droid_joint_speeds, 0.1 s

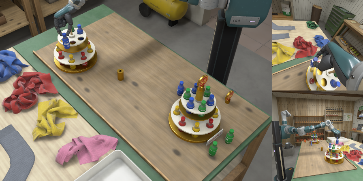R joints 85 102 -67 60 -112 67 -130, 303 -834 256, 34 2 -94, 7 -100 0, 6, tips 15 31 124, 16 60 125, 7 44 66, -10 42 58, -22 41 53. Torso joints 620. Base. Camera 1482 -382 1193, -67 -7 -74, -10 100 0

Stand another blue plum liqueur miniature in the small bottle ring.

[-0.02, 0.16, 0.23, -0.37, 0.14, 0.00, -0.57, 1.00, 0.000, 0.000, 0.000, 0.000, 0.000, 0.000, 0.000, 0.000, 0.000, 0.000, 0.000, 0.000, 0.000, 0.000, 0.000, 0.004, 0.000, 0.000, 0.00]
